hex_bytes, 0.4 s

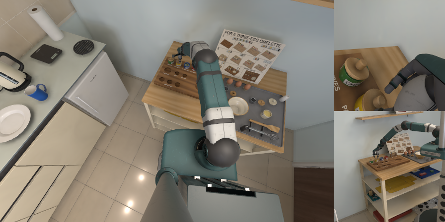R 104 786 797, 0 100 2, -9 -2 100, 19, tips 15 23 124, 15 69 125, 7 44 67. Base. Camera 1727, 0 92 39, 100 0 0

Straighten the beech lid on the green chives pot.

8AB84C6557E98D88DDCD980080C8018037F07FB7F77FB837800800800
